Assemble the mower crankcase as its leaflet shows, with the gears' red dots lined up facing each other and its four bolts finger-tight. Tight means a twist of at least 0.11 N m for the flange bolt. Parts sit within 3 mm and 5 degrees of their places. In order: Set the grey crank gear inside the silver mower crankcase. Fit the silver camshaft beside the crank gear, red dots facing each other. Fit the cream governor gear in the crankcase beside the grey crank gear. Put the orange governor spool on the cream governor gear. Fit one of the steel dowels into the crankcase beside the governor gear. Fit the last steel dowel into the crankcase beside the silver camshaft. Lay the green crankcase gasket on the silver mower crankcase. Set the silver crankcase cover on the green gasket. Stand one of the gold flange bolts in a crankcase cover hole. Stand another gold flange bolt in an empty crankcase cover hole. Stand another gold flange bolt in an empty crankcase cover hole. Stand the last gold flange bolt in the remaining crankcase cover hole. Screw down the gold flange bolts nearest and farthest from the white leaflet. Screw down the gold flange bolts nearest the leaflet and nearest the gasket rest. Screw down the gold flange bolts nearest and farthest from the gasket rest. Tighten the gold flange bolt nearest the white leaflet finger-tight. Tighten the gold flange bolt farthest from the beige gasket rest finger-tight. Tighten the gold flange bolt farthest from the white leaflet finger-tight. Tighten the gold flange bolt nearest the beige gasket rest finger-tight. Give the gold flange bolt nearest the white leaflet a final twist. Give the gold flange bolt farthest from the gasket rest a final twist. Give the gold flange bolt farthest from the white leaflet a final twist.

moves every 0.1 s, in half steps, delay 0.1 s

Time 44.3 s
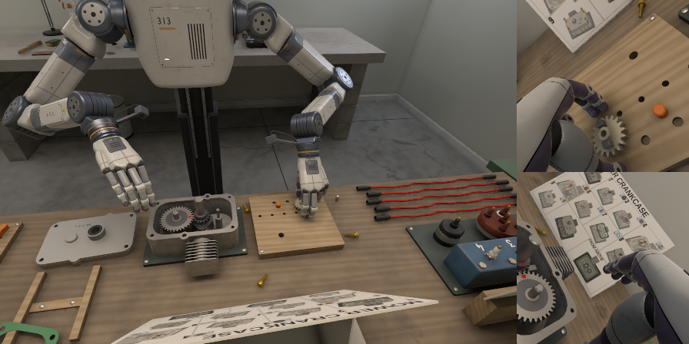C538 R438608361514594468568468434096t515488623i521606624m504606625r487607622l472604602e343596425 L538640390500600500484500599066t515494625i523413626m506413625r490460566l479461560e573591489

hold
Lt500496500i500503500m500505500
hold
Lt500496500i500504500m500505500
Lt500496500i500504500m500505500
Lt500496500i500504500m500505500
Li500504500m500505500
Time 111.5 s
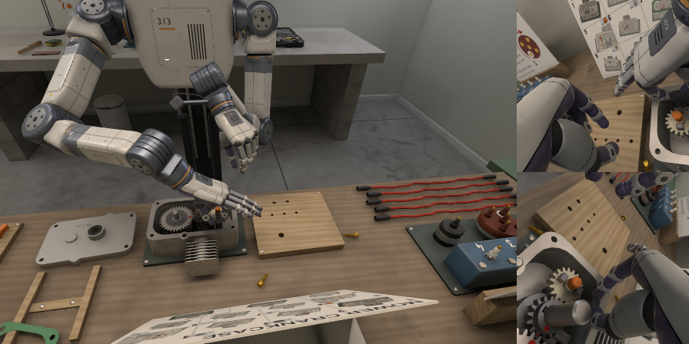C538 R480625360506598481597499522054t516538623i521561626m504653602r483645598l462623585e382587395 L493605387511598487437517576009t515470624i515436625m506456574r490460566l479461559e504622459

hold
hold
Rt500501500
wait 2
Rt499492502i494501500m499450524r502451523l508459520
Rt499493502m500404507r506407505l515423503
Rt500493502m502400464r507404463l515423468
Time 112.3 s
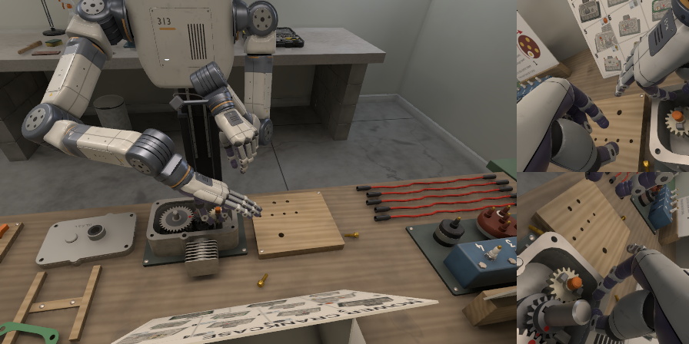C538 R480625360506598481597499522052t515535623i520561626m504644611r483636607l463616592e382587395 L493605387511598487437517576009t515470624i515436625m506456574r490460566l479461559e504622459

Rt500490501r505445446
Rt500487500m502484465
Rt500490500
Rt500506500m500499498
Rt500505499i500497499
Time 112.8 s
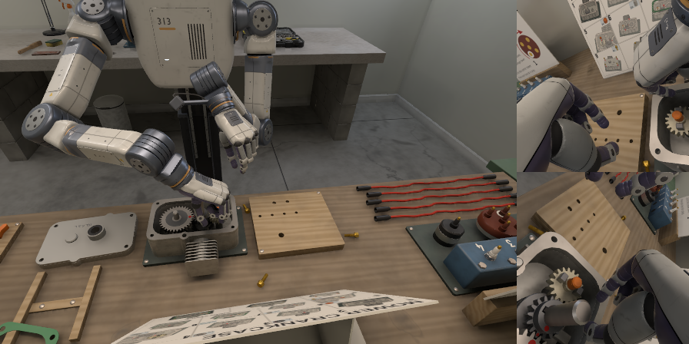C538 R480624360506598481597498522019t515519625i515562626m506544575r490540567l478539560e382587395 L493605387511598487437517576009t515470624i515436625m506456574r490460566l479461559e504622459

Rt501512498i502491497m500500498r500500498l501501498
Rt500508500i500499500m500500499r500500499l501500500
Rt500504500m500500501
Rt499503501m500500501r500500501l500500501
Rt500503499i500498499
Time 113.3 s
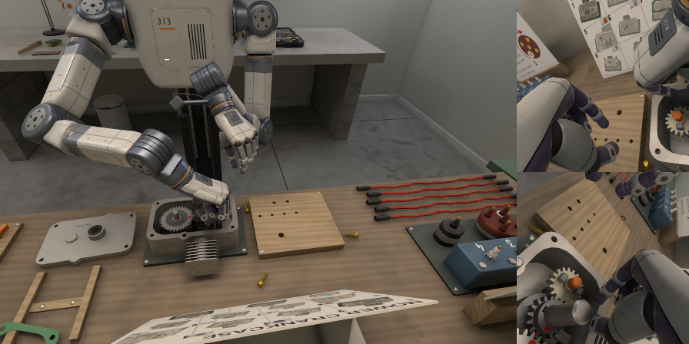C538 R480625360506598481597499522005t515531624i516559625m506544574r490540565l479539560e382587395 L493605387511598487437517576009t515470624i515436625m506456574r490460566l479461559e504622459

Rt500502500i500501500
Rt500501500
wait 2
Ri503502500m499494500r500496501l502497502
Ri504502500m499498505r499500507l501500506
Ri504502500m499503510r499502509l499501508
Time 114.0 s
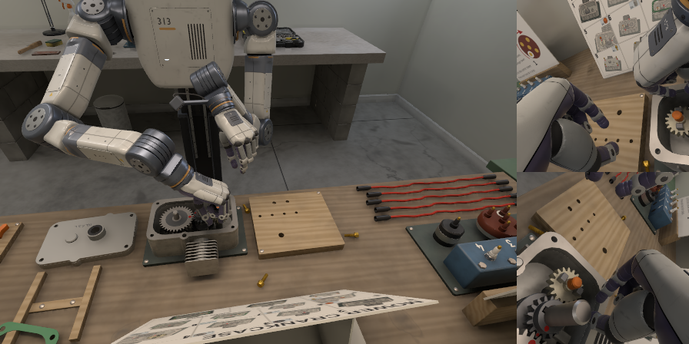C538 R480625360506598481597499522003t515533624i516560625m506543575r490540567l479539560e382587395 L493605387511598487437517576009t515470624i515436625m506456574r490460566l479461559e504622459

Ri503501500m500504510r498502510l498501508
Rm500505510r499503509l498502508
Rm500506510r499504509l499503508
Rm500507510r500505510l499504508
Rm499508509r500506509l500505508
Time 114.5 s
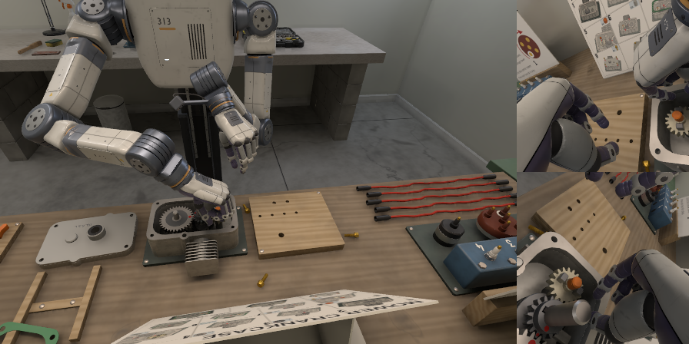C538 R480625360506598481597499522007t515533624i521562625m505548591r488543583l477541574e382587395 L493605387511598487437517576009t515470624i515436625m506456574r490460566l479461559e504622459

Rm500509509r500507509l500506508
Rm501509509r500508509l500507507
Rm500510508r500509508l499508507
Rm500511507r500510508l499508507
Rm499512507r499510507l499509506
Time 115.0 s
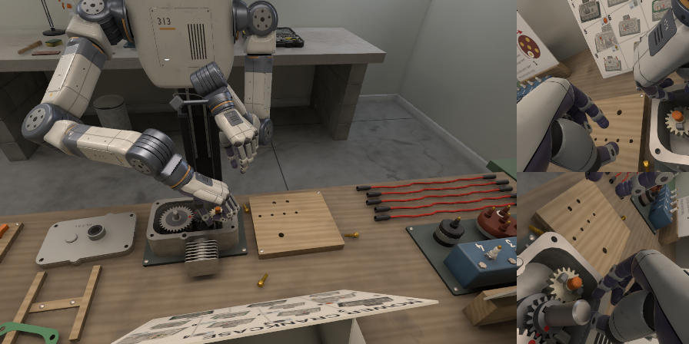C538 R480625360506598481597499522014t515533624i521562625m505562605r489555597l477551587e382587395 L493605387511598487437517576009t515470624i515436625m506456574r490460566l479461559e504622459

Ri500499500m499513506r499511507l499510505
Rm500513505r499512506l499510505
Rm500514504r499513505l498511504
Rm500515503r499513504l498511503
Rm500515502r499514503l498512502
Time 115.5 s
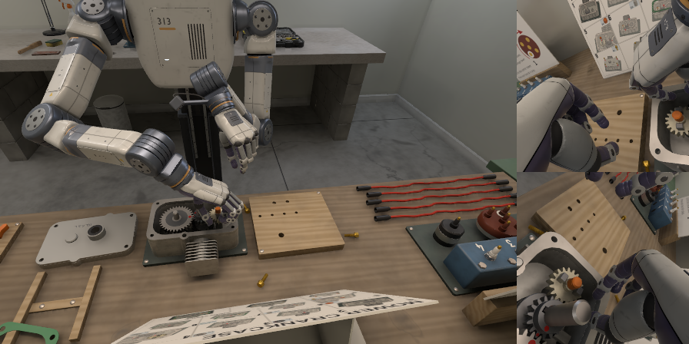C538 R480625360506598481597499522024t515533624i521561625m505583614r487573607l474566595e382587395 L493605387511598487437517576009t515470624i515436625m506456574r490460566l479461559e504622459

Rm500515501r499514502l498512502
Rm500516500r499515501l498512501
Rm500516499r499515500l498512500
Rm500515498r499515499l497512499
Rm500512498r499514498l497512498
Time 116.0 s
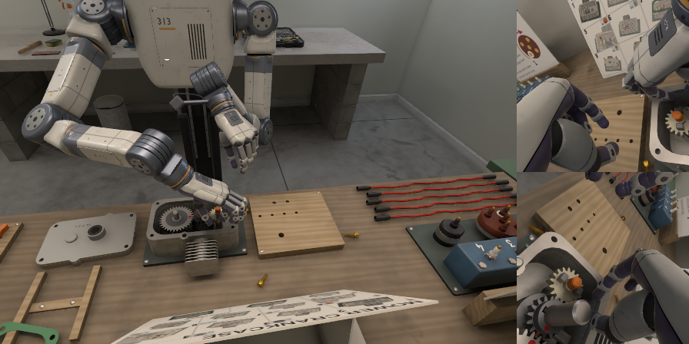C538 R480625360506598481597499522037t515533624i521561625m505608616r486596610l471586597e382587395 L493605387511598487437517576009t515470624i515436625m506456574r490460566l479461559e504622459

Rm500509499r500511499l498511498
Rm500507500r500508500l498508498
Rm500505500r500506501l499506499
Rm500505500r500505500l499505500
Rm500505500r500505500l499504500
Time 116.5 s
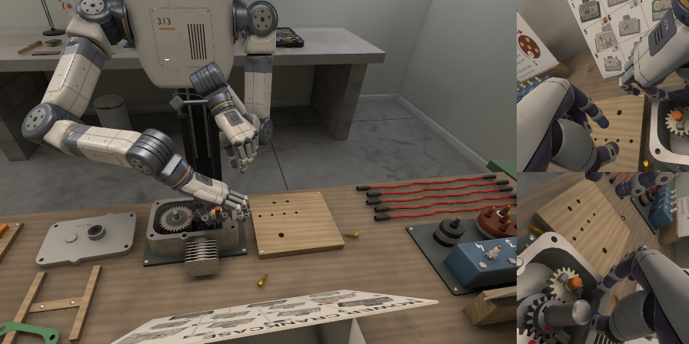C538 R480625360506598481597499522043t515533624i521561625m505621614r485612610l468600595e382587395 L493605387511598487437517576009t515470624i515436625m506456574r490460566l479461559e504622459

Rm500505500r500506500l499504500
Rm500505500l499505499
Rm500505500r499505500
Rm500505499r499505499l499505499
Rm500506499r499505499l499504499
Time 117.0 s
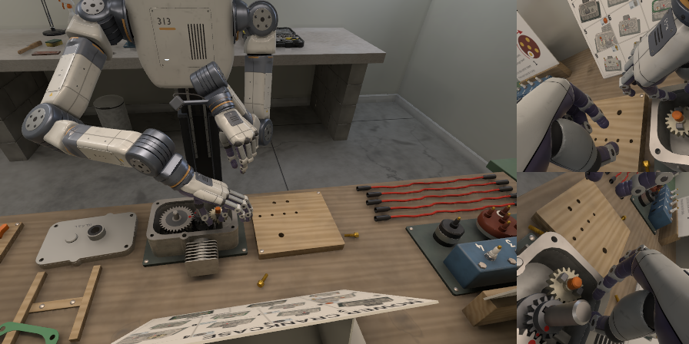C538 R480625360506598481597499522048t515533624i521561625m505631614r484621609l466608594e382587395 L493605387511598487437517576009t515470624i515436625m506456574r490460566l479461559e504622459

Rm500506498r500505499l499504498
Rm500505498r500505499l499505498
Rm500505498r500505499l499504498
Rm500505498r500505498l499504498
Rm500504498r499505498l499504498
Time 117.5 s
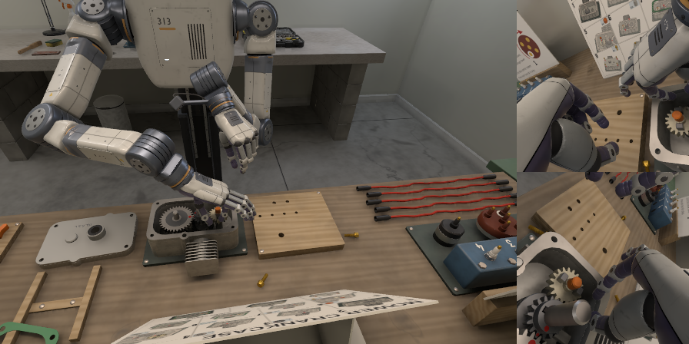C538 R480625360506598481597499522052t515533624i521561625m504640611r484630607l464615591e382587395 L493605387511598487437517576009t515470624i515436625m506456574r490460566l479461559e504622459

Rm500504498r499505497l499504498
Rm500504498r499505498l499504497
Rm500504498r500505497l499504496
Rm500504498r500504498l499504496
Rm500504498r500505497
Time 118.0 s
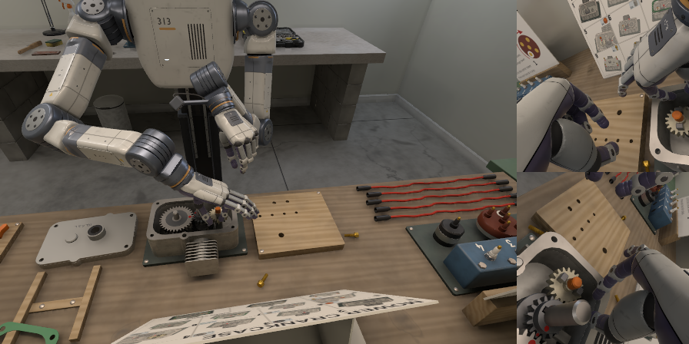C538 R480625360506598481597498522055t515533624i521561625m504646608r483638603l462622586e382587395 L493605387511598487437517576009t515470624i515436625m506456574r490460566l479461559e504622459

Rm500504497r500504497
Rm500505496r500505496
Rm500505496r500504496
Rm500503497
hold
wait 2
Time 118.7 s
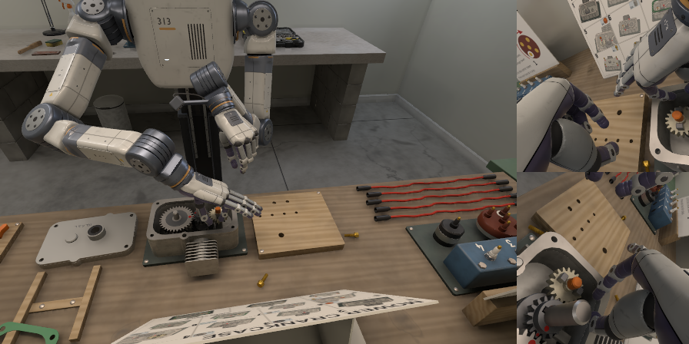C538 R480625360506598481597499522059t515533624i521561625m504653602r483645597l462623585e382587395 L493605387511598487437517576009t515470624i515436625m506456574r490460566l479461559e504622459

hold
R502514499503494500500
R500530497503488500500
R500538497503490500500
R500534497
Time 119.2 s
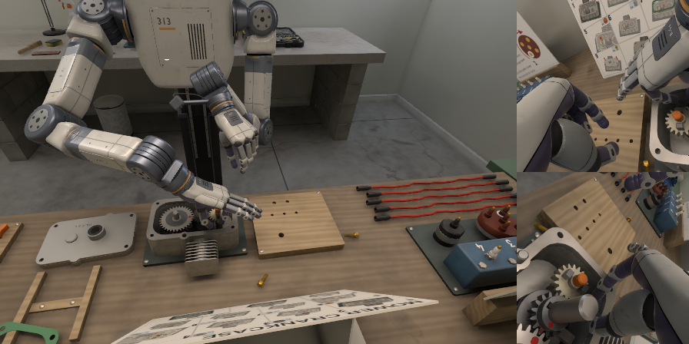C538 R480629359507598483596498528059t515533624i521561625m504653602r483645597l462623585e383588396 L493605387511598487437517576009t515470624i515436625m506456574r490460566l479461559e504622459

R500530500
R500526500500498500500
R499522498
R500520497
R499518498
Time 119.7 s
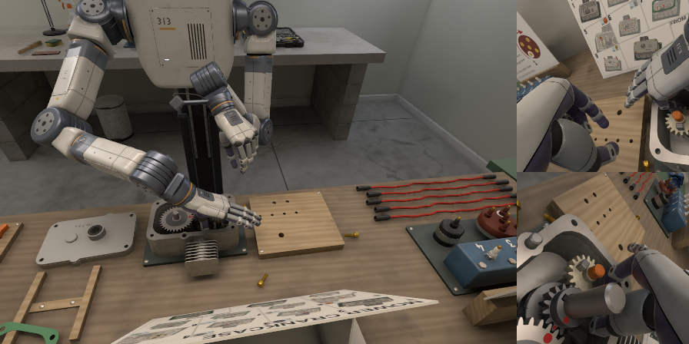C538 R480636359507598483596498529059t515533624i521561625m504653602r483645597l462623585e384590397 L493605387511598487437517576009t515470624i515436625m506456574r490460566l479461559e504622459

R499514498
R499508498
hold
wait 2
R500504500
R500506500
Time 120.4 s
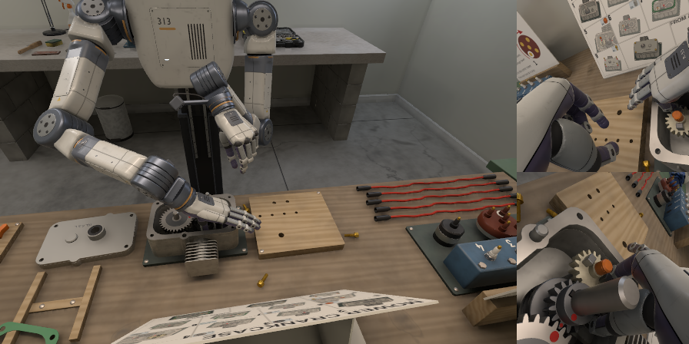C538 R480638359507598483596498529059t515533624i521561625m504653602r483645597l462623585e385591398 L493605387511598487437517576009t515470624i515436625m506456574r490460566l479461559e504622459

R500508500
R500506500
R500506500
Ri500499500
Ri499499500
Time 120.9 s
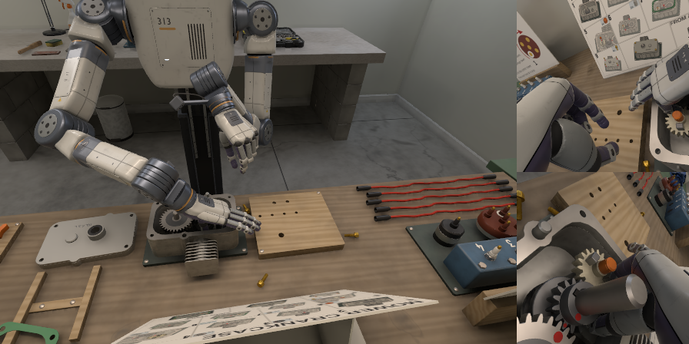C538 R480639359507598483596498529059t515533624i521561625m504653602r483645597l462623585e385591398 L493605387511598487437517576009t515470624i515436625m506456574r490460566l479461559e504622459

Ri499498500
Ri499498500
R499500498i501492497
hold
Ri501496498
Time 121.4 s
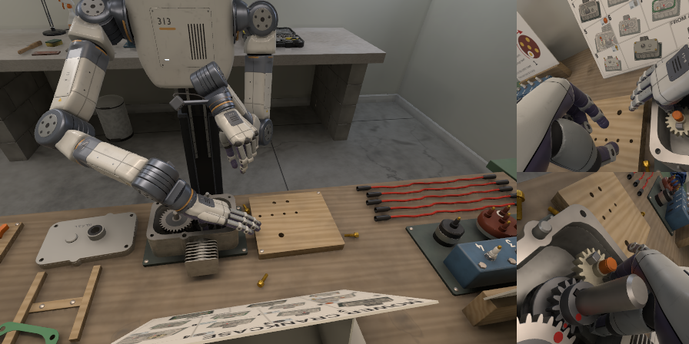C538 R480639359507598483596498529056t515534624i521556624m504653602r483645597l462623585e385591398 L493605387511598487437517576009t515470624i515436625m506456574r490460566l479461559e504622459

Rt499498500i500500501
Rt498498500i500502501
hold
hold
hold
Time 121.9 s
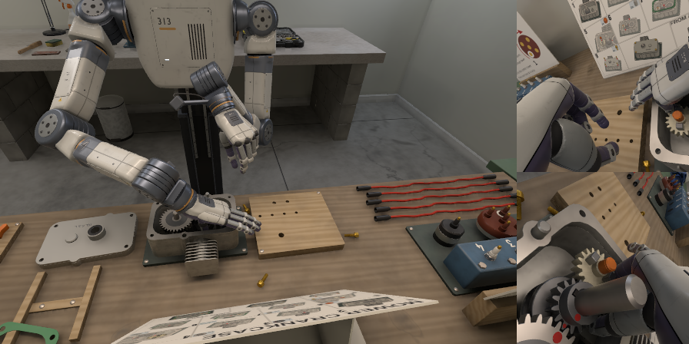C538 R480639359506598483596499528057t515533624i521557624m504653602r483645597l462623585e385591398 L493605387511598487437517576009t515470624i515436625m506456574r490460566l479461559e504622459

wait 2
R498498501
R498494501t499497501i500501501
R498490501
R500490500
R500492500t499499500i500499499
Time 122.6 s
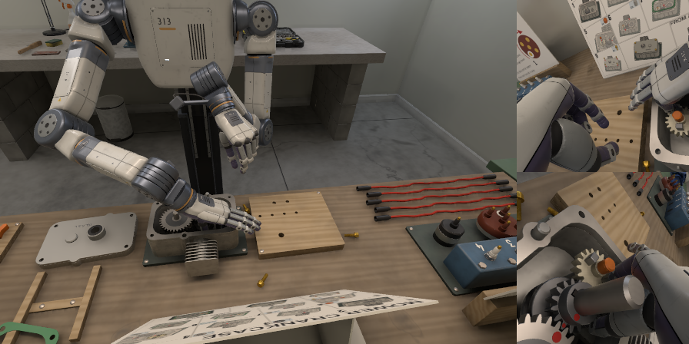C538 R480638359506598483596499528060t515531625i521559625m504653602r483645597l462623585e385591398 L493605387511598487437517576009t515470624i515436625m506456574r490460566l479461559e504622459

Rt499500500i500498499
Rt500502499i500494497
Ri500494498
hold
Rt499500500i500499500
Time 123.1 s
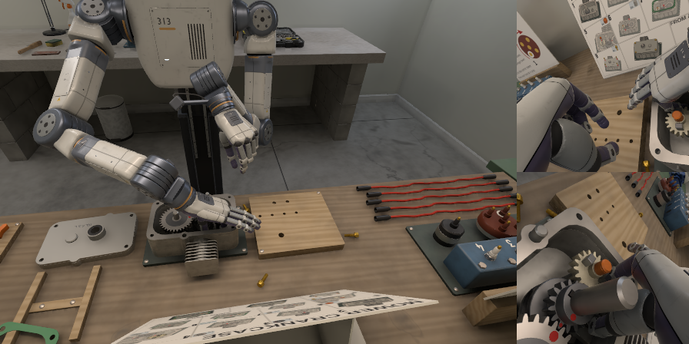C538 R480637359507598483596498529056t516532624i521553623m504653602r483645597l462623585e385591398 L493605387511598487437517576009t515470624i515436625m506456574r490460566l479461559e504622459

R500494503i500501500
R500486503t499501500i500498499
R500476503t500501500i500498499
R501468502
R501458502i500499500
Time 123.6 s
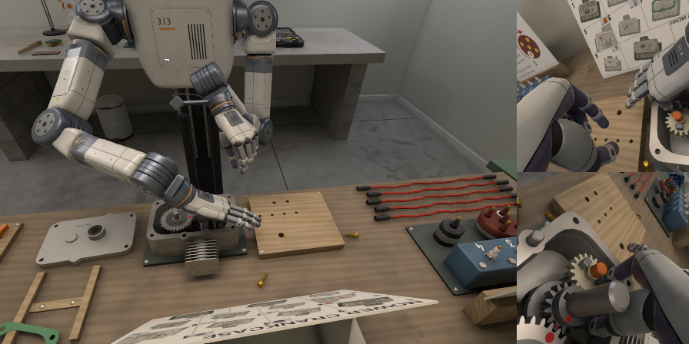C538 R480634359507598483596498529055t515533624i521552622m504653602r483645597l462623585e384589397 L493605387511598487437517576009t515470624i515436625m506456574r490460566l479461559e504622459

R500450503
R499446498
R499446496
R499458496
hold
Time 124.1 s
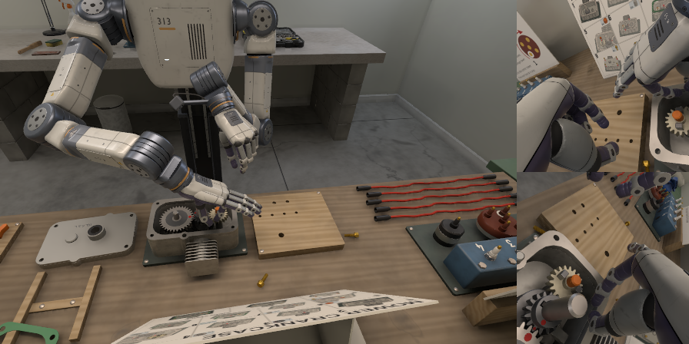C538 R480621359507598483596498529054t515534624i521551622m504653602r483645597l462623585e383585394 L493605387511598487437517576009t515470624i515436625m506456574r490460566l479461559e504622459

hold
hold
Ri500505502
Ri500506502
Ri500507502
Ri500504502
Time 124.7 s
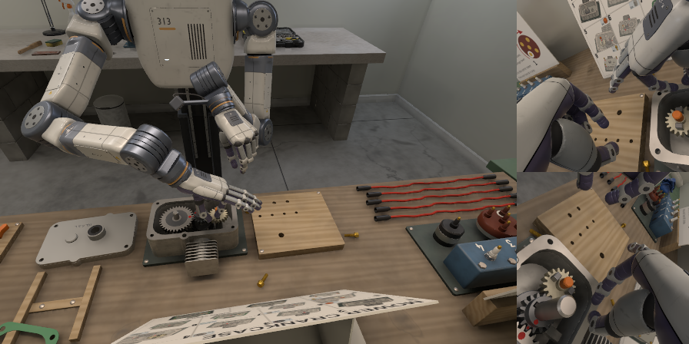C538 R480620359507598483596498529056t515534624i521556624m504653602r483645597l462623585e383584394 L493605387511598487437517576009t515470624i515436625m506456574r490460566l479461559e504622459

hold
hold
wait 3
R501518502499504506500
R502538503498508511500
R502548503498510514500e510502500
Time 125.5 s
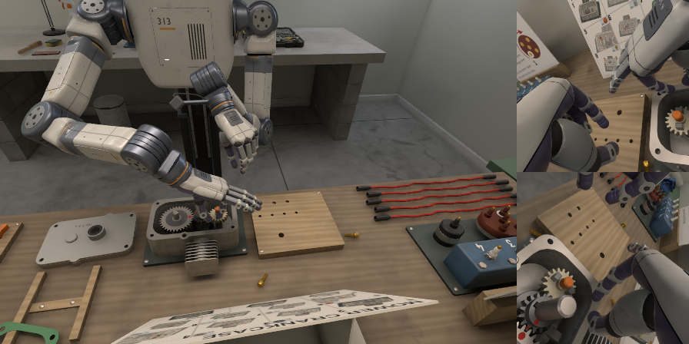C538 R480621359505598483596500528058t515533624i521559626m504653602r483645597l462623585e384585394 L493605387511598487437517576009t515470624i515436625m506456574r490460566l479461559e504622459

R501546502498508511500
R500540500497504507500
R500536500
R500530500
R499526498
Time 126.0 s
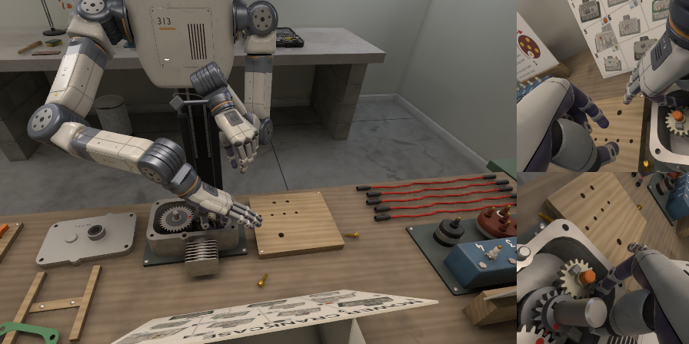C538 R480632359497598481597508523058t515533624i521559626m504653602r483645597l462623585e386586395 L493605387511598487437517576009t515470624i515436625m506456574r490460566l479461559e504622459

R500522497
R500518497
R500514500
R499512498
R500510500
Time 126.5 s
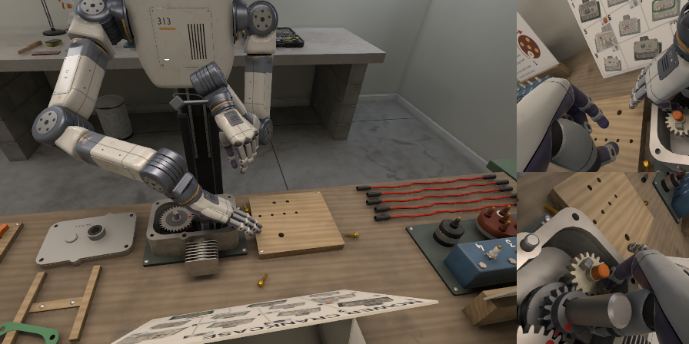C538 R480637359497598481597508523058t515533624i521559626m504653602r483645597l462623585e387588396 L493605387511598487437517576009t515470624i515436625m506456574r490460566l479461559e504622459

R502510499
R502510499
R502508499
hold
R500502500
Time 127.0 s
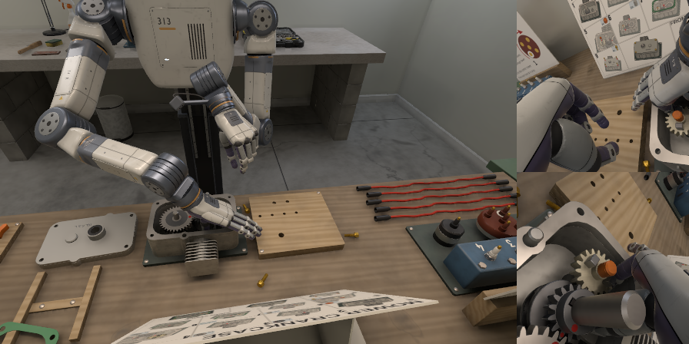C538 R480640358497598481597508523058t515533624i521559626m504653602r483645597l462623585e387589397 L493605387511598487437517576009t515470624i515436625m506456574r490460566l479461559e504622459

hold
hold
hold
R500504500
hold
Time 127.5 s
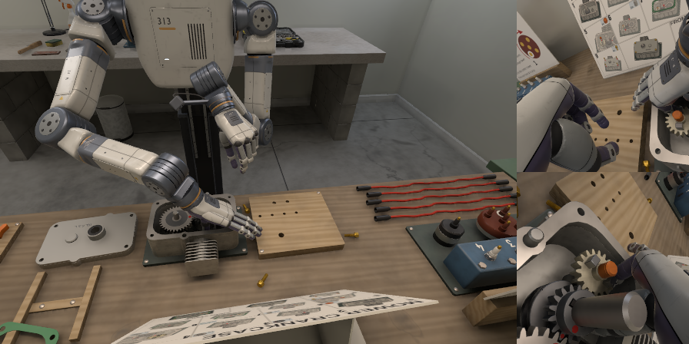C538 R480640358497598481597508523058t515534624i521559626m504653602r483645597l462623585e387589397 L493605387511598487437517576009t515470624i515436625m506456574r490460566l479461559e504622459

hold
R499502498
hold
hold
Ri500491497
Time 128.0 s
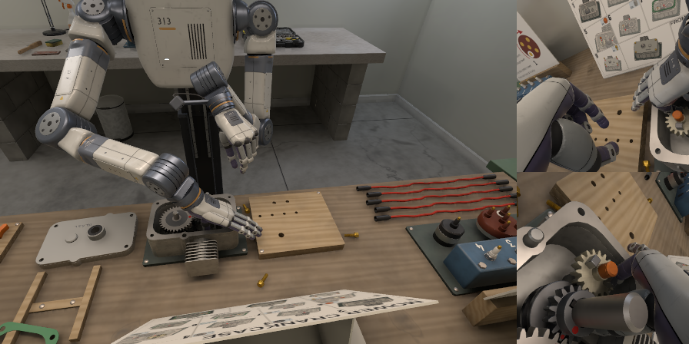C538 R481640358496598481597508523057t515534624i521559626m504653602r483645597l462623585e387589397 L493605387511598487437517576009t515470624i515436625m506456574r490460566l479461559e504622459

hold
Ri499491496
Ri499491496
hold
hold
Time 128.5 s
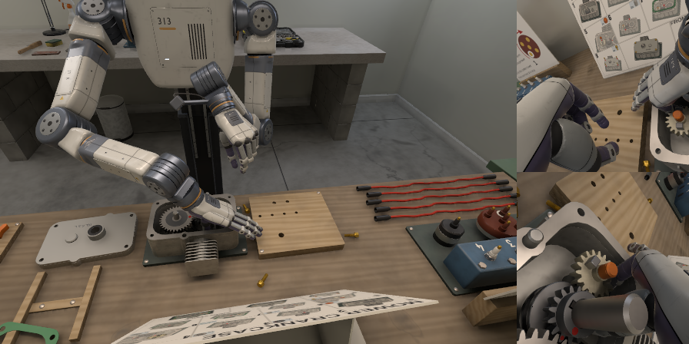C538 R481640359496598481597508523055t515532625i521552623m504653602r483645597l462623585e388589397 L493605387511598487437517576009t515470624i515436625m506456574r490460566l479461559e504622459

Ri499495498
hold
hold
R499498498
R499494498
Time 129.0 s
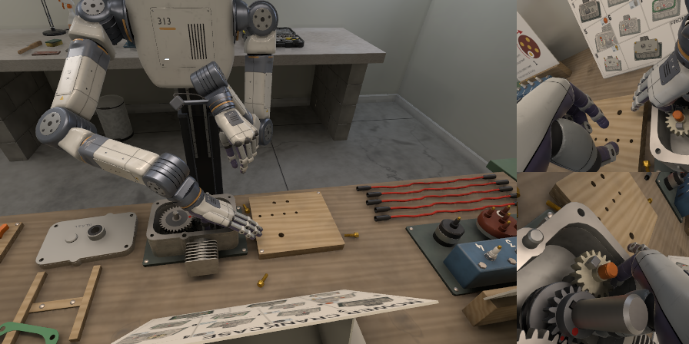C538 R481640359496598481597508523056t514532625i521552623m504653602r483645597l462623585e388589397 L493605387511598486437517576009t515470624i515436625m506456574r490460566l479461559e504622459

R499490498
R499488498
R500486500
R500486500
R500490500
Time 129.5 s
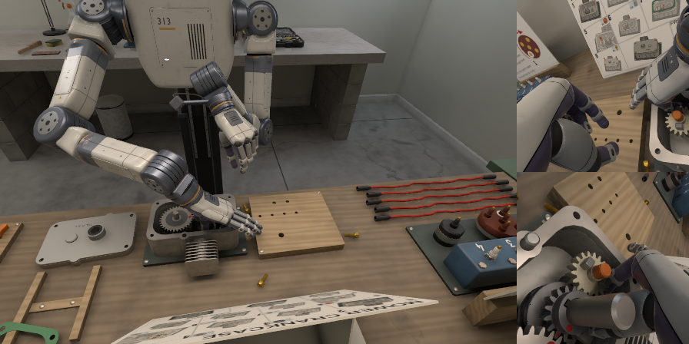C538 R480638358497598481597508523057t515531625i521552623m504653602r483645597l462623585e387589396 L493605387511598487437517576009t515470624i515436625m506456574r490460566l479461559e504622459

hold
hold
hold
R500490500
R500480500
R500468500
